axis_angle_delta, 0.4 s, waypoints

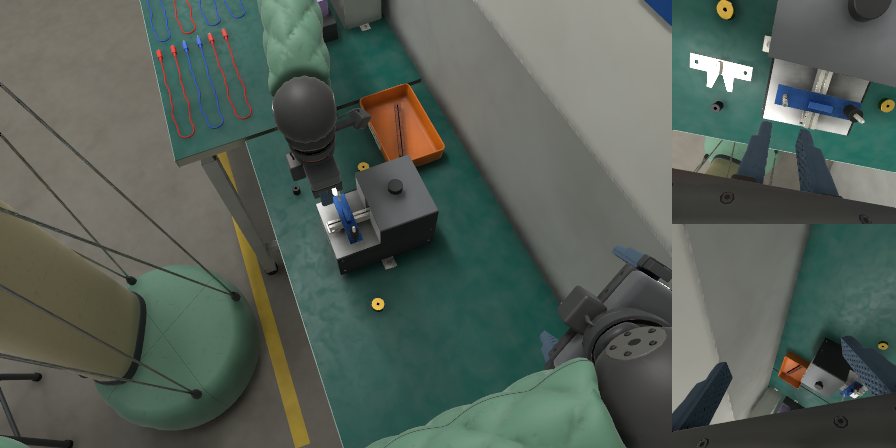R 898 -268 329, 22 56 -80, -61 -56 -56, 110. L 603 16 148, 0 0 -100, 27 -96 0, 26. Base. Camera 666 -416 836, -6 47 -88, 99 -6 -10

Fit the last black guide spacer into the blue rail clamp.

right position: 0.0 0.0 0.0
left position: -7.0 9.6 -9.3; rotation: 0.14 0.99 0.02 0.1
base: 0.0 0.0 0.0
